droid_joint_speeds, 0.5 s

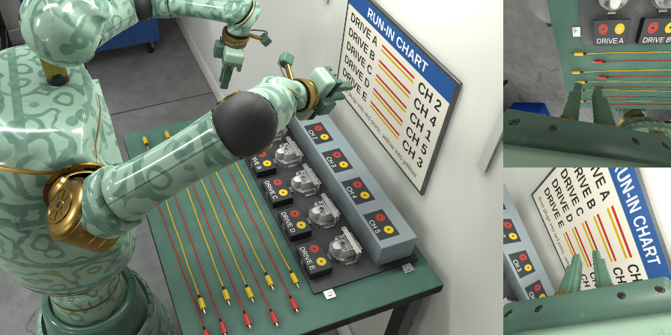R joints 140 18 -135 107 40 -45 -123, 642 -49 340, 88 31 -36, 43 -18 89, 19. L joints 93 47 -78 96 148 -140 -91, 474 268 191, -23 6 -97, -26 -97 0, 18. Torso joints 299. Base. Camera 124 -855 1052, 25 66 -71, 94 -35 0

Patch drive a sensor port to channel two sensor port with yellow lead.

[-0.38, 0.11, 0.22, -0.03, 1.50, -0.90, -0.81, 0.83, 0.16, -0.15, -0.45, 0.03, -0.13, 0.01, -0.93, 0.83, -0.002, 0.000, 0.000, 0.000]
